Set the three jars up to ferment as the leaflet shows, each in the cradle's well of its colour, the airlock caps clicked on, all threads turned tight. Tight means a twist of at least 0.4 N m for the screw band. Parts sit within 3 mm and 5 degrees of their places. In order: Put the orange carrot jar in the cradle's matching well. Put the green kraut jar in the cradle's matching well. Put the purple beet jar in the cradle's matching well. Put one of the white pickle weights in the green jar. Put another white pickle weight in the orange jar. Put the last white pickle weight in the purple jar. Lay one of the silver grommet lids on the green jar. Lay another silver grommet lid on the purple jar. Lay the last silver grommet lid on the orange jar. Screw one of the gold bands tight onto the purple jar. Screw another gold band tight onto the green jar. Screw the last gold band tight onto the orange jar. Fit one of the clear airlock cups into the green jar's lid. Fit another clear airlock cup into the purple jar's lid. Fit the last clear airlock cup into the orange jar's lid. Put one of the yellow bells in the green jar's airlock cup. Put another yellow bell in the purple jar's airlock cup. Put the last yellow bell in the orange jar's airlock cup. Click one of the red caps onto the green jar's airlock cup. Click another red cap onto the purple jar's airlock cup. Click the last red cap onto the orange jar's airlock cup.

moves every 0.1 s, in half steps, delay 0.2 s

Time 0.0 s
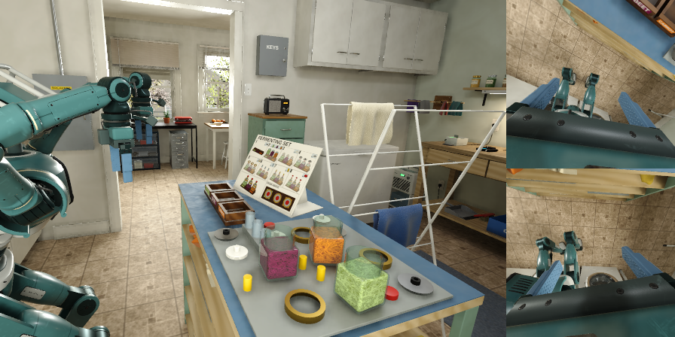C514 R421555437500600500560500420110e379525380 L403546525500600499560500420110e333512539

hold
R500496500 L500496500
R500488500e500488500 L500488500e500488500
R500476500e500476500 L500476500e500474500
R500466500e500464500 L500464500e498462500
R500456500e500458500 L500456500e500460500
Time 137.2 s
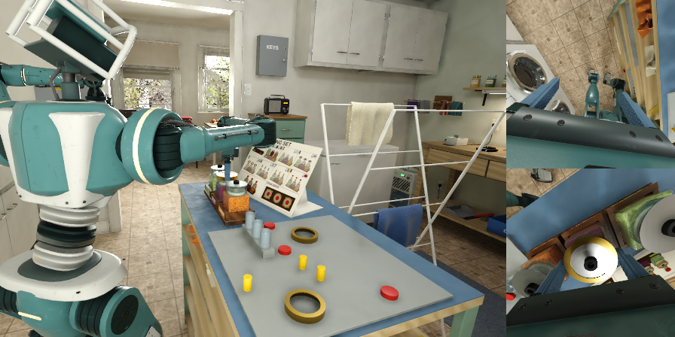C514 R479583540500600501490499600088e513527471 L364546522500600500597500475110e294492495

R500500500500500500500
R498500500500488500500
hold
hold
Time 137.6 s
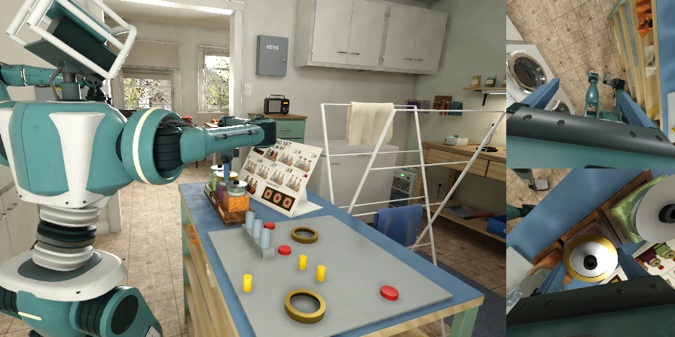C514 R480583540500600500499500600088e513527471 L365546522500600500597500475110e294492495

hold
R498500500500498500522
hold
hold
R500498500
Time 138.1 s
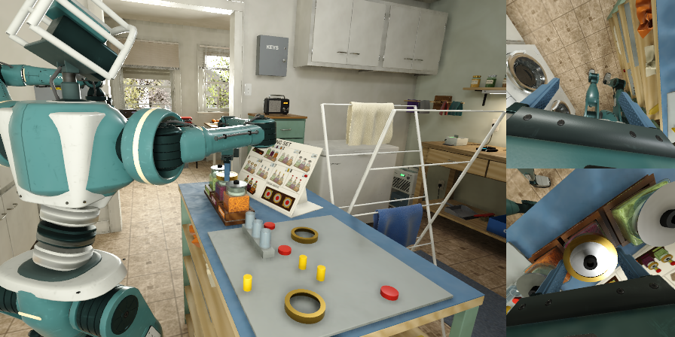C514 R480583540500600500495500600088e513527471 L365546522500600500597500475110e294492495

hold
hold
hold
hold
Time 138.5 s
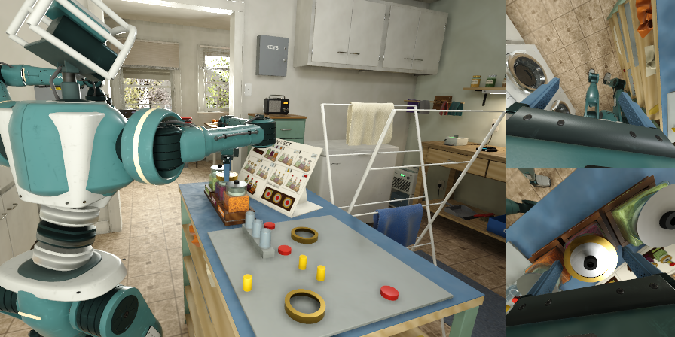C514 R480583540500600500495500600110e513527471 L365546522500600500597500475110e294492495

hold
R502484498
R504464498
R517454486500488500500
R536458473500470500500
R554468459500452500500
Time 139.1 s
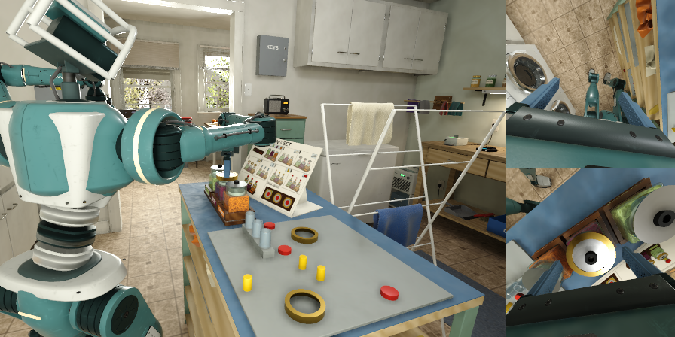C514 R480578540500600500494500600110e513525471 L365546522500600500597500475110e294492495

R568480452500440502500
R572490447500434500500
R572496447500432500500
R570498449500434500500
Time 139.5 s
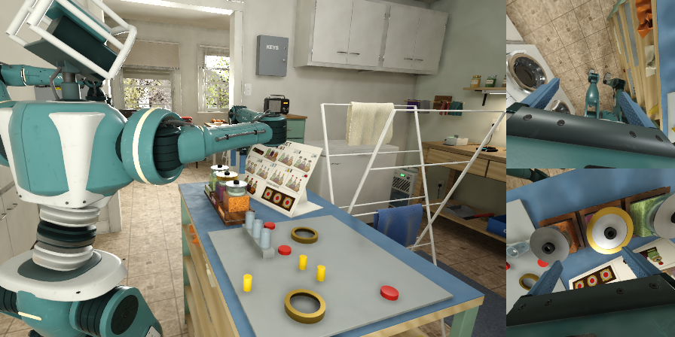C514 R493572531499600500458499591110e520523462 L365546522500600500597500475110e294492495

R570500449498438500500
R562502454500448500500
R551502463500460500500
R532502477500476500500
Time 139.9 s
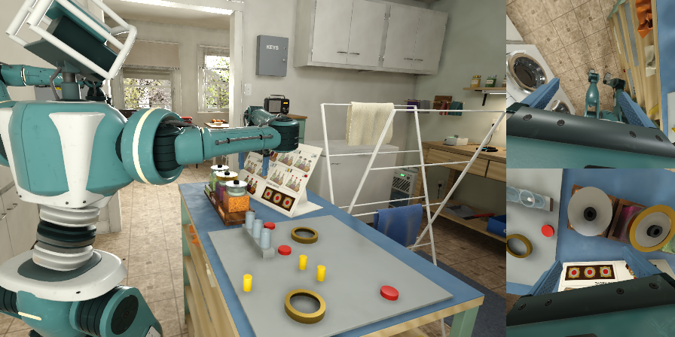C514 R509572519499600500419499559110e528525446 L365546522500600500597500475110e294492495

hold
hold
hold
R500500500
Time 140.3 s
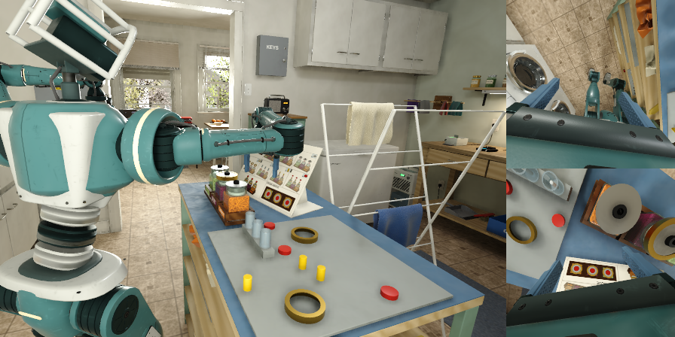C514 R513572516499600500413499550110e529526442 L365546522500600500597500475110e294492495

B503503493
B510509479
B518516461
B525521446
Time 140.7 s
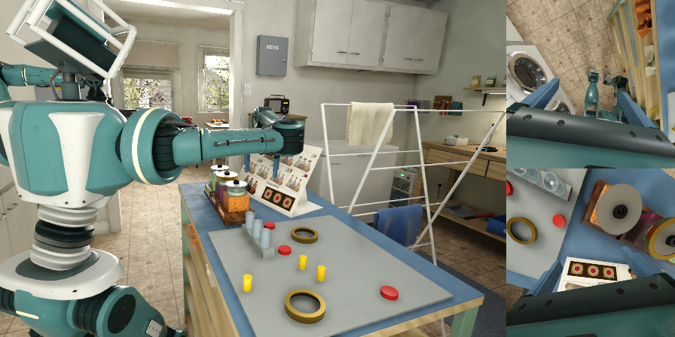C514 R514572515499600500415499552110e528526441 L366546524500600500596500472110e295492500

B529524439
B529524440
B524521449
B517515463
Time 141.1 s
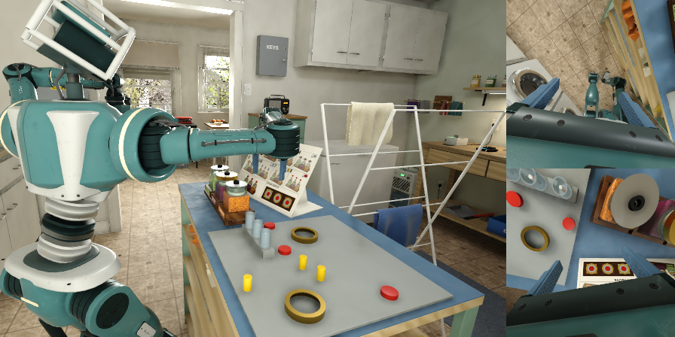C514 R521572509500600500423500564110e525526434 L376546539500600500591500459110e301492522

B508507482
hold
hold
hold
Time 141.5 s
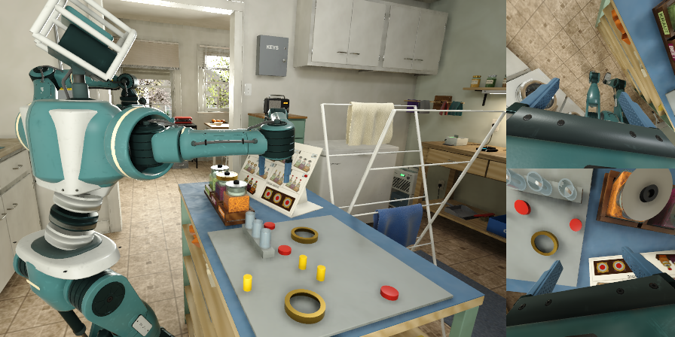C514 R525572505499600500430500571110e521526429 L383546548500600499587500451110e308492541

hold
hold
hold
R514508481500490500500
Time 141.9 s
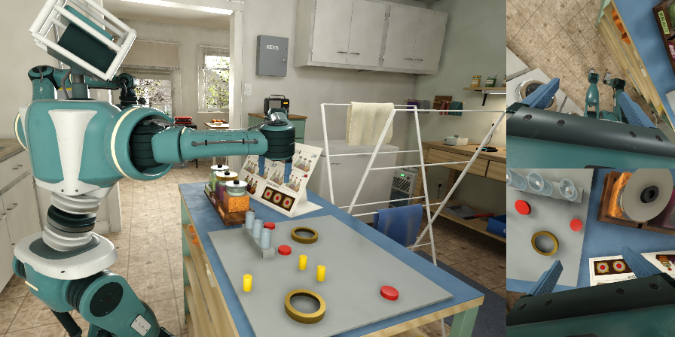C514 R525572504500600500429500571110e521526429 L383546548500600500587500451110e308492541

R531518461500476500500
R547528441500462500500
R556534431500450500500
R561542422500440500500
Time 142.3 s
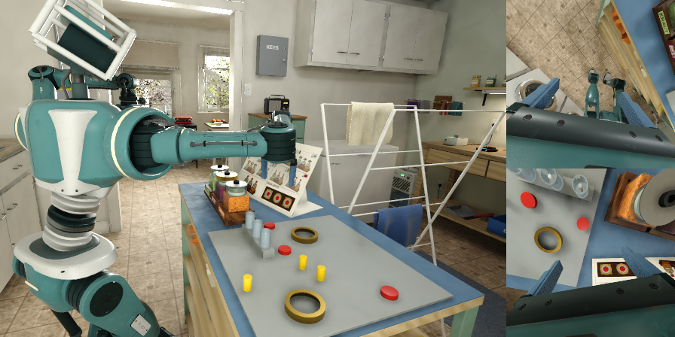C514 R531576497500600500419500559110e521527422 L383546548500600500587500451110e308492541

R563548422500432500500
R559558424500430500500
R556566429502434498500
R543570446502444498500
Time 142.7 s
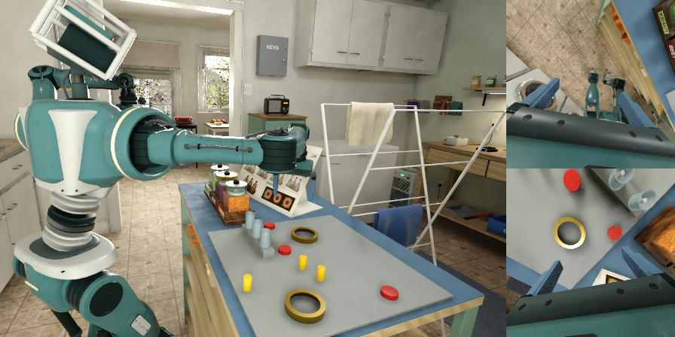C514 R544586481499600500401499515110e519530410 L383546548500600500587500451110e308492541

R529570463500456498500
R514560483500470500500
R507542493500484500500
R502522500
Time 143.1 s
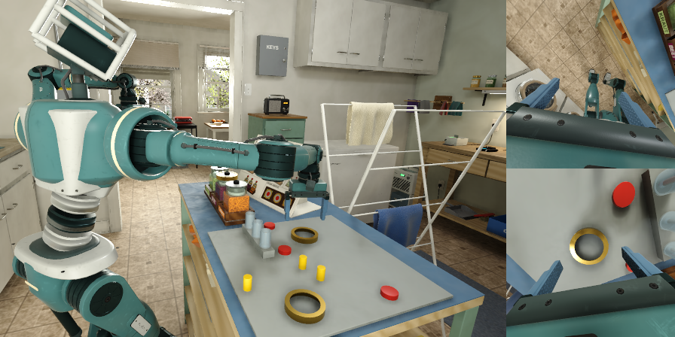C514 R550599473500600500401500484110e518532405 L383546548500600500587500451110e308492541

hold
hold
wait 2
R498514502
R496530504
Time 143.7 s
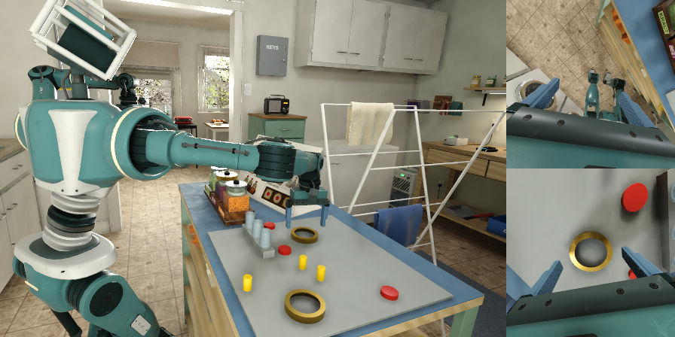C514 R551603473500600500402500479110e518533406 L383546548500600500587500451110e308492541

R496538504
R498534502
R500526502
R500518500
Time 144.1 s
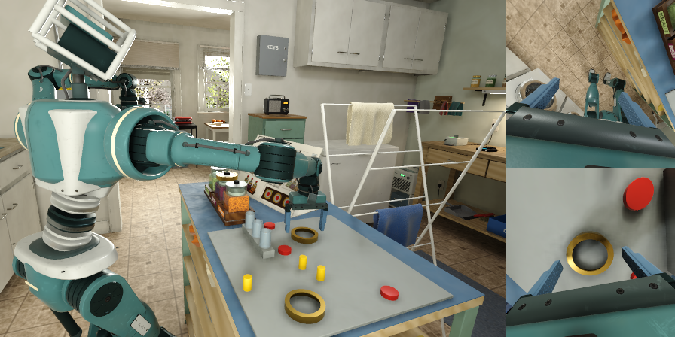C514 R550608474500600500402500480110e518534407 L383546548500600500587500451110e308492541

R500510500
hold
hold
hold
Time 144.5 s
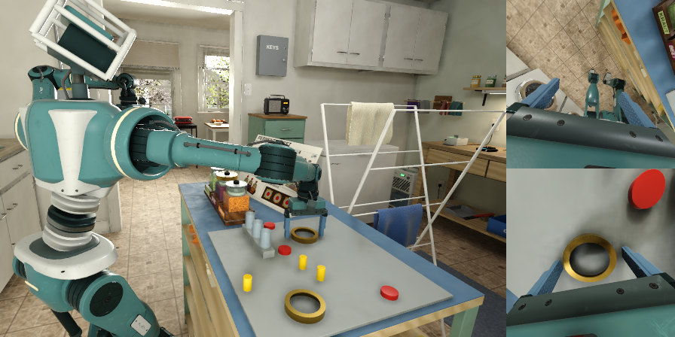C514 R550613474500600500402500480110e519535408 L383546548500600500587500451110e308492541

R500500500500500500460
R500500500500500500460
R500500500500500500460
R500498500500500500460
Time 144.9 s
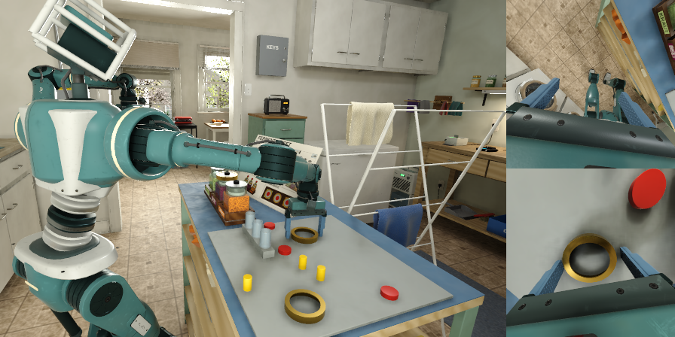C514 R550613474500600500402500480100e519535408 L383546548500600500587500451110e308492541

R500500500500500500460
R500500500500500498490
R498488502500498500490
R497464508500494500490
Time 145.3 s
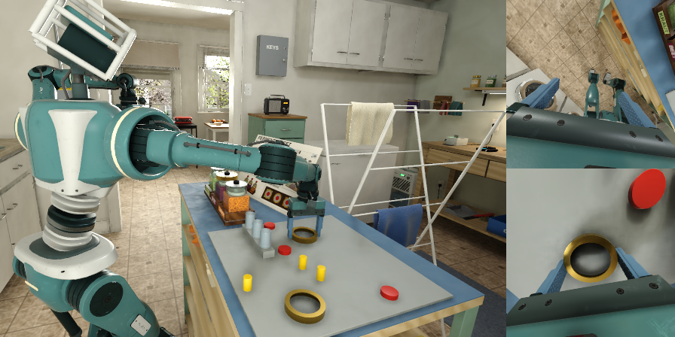C514 R550613474500600500402500480087e519535408 L383546548500600500587500451110e308492541

R492442525500484500500
R482430546500468500500e508484523
R470426569500454502500e510482541
R460426588500442500500e514482561
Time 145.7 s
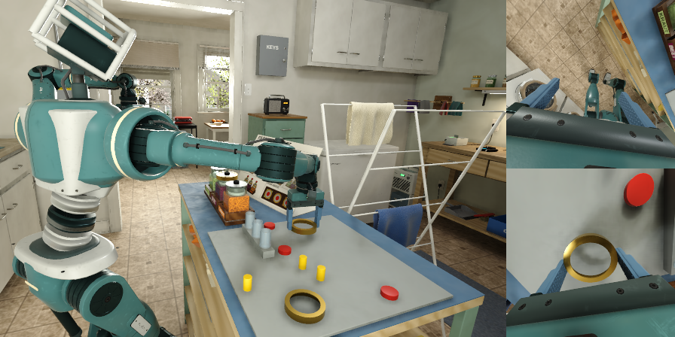C514 R549604477500600500404500471087e519534408 L383546548500600500587500451110e308492541

R451432599500436500500
R445440601500432500500
R443448600500432502500
R442454596500432500500
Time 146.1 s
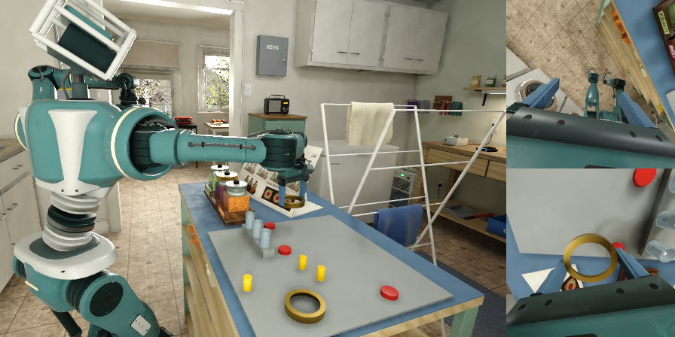C514 R538587498500600500430500429087e521530424 L383546548500600500587500451110e308492541

R440458594500432500500
R436462592500430500500
R434468590500430500500
R432472589502432500500
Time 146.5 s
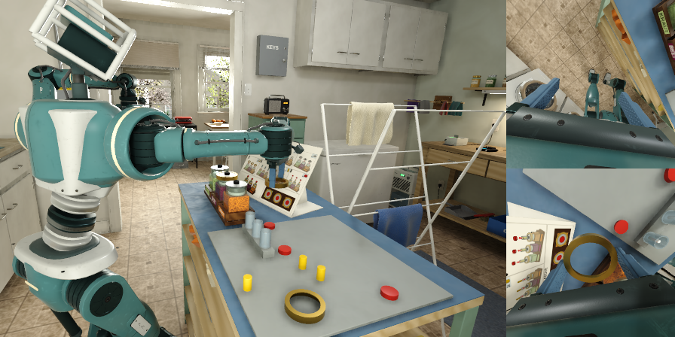C514 R525578518500600500473500404087e520527442 L383546548500600500587500451110e308492541

R430476587502432500500
R427478585500430500500
R423482585500430500500e456482586
R420484588502432500500
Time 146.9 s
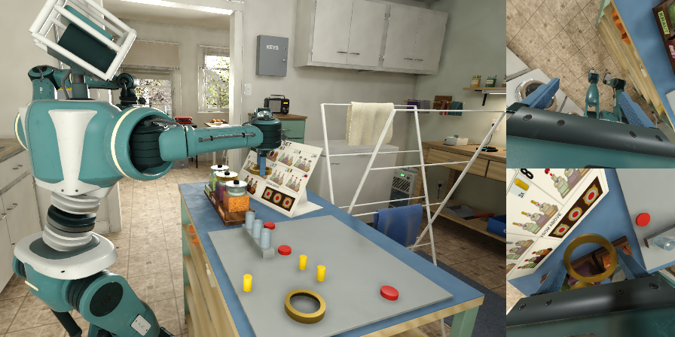C514 R512573534500600500518500402087e515525456 L383546548500600500587500451110e308492541

R414488588502432500500
R408492587500430500500
R405498583500434500500
R407502577502442500500
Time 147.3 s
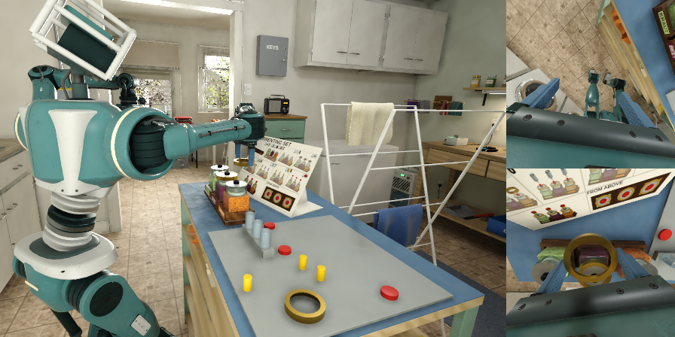C514 R491570555500600499569499427087e500522480 L383546548500600500587500451110e308492541

R418506566502452500500
R430510551502462500500
R451516533502474500500
R474520518500486500500
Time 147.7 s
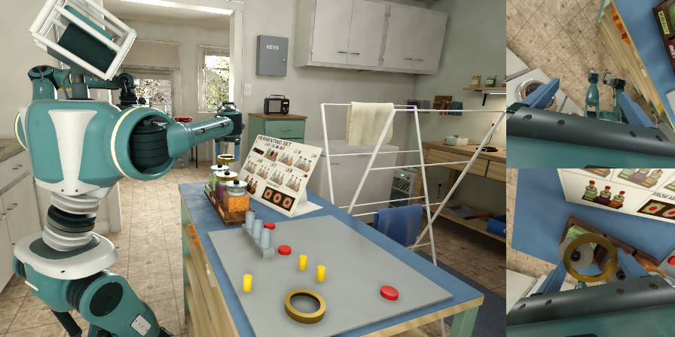C514 R473572568500600500590500457087e483523494 L383546548500600500587500451110e308492541

R491518507500494500500
R496510502
hold
hold
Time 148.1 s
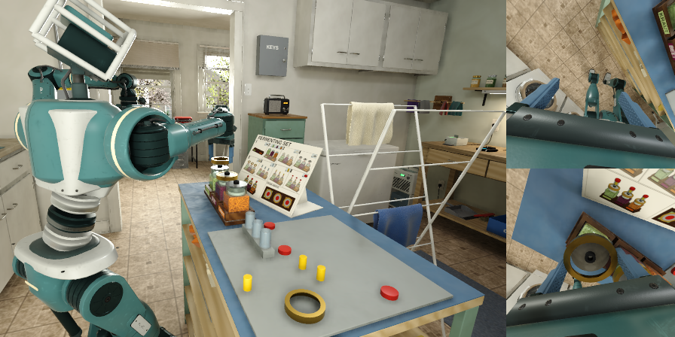C514 R469575571500600500593500463087e480525496 L383546548500600500587500451110e308492541

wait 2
R497510494
R493522489
R495530490
R497528494
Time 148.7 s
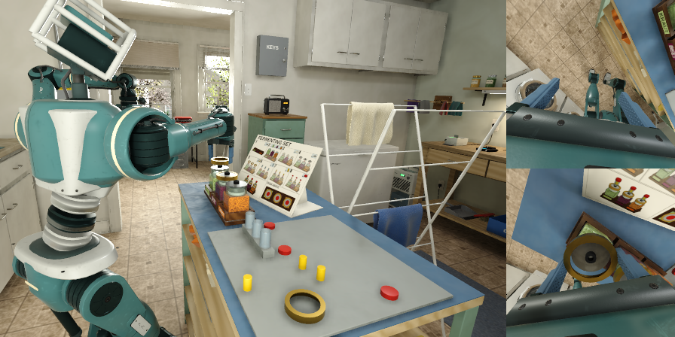C514 R469576570500600500593500463087e481526495 L383546548500600500587500451110e308492541

R498522498
R500516500
hold
hold
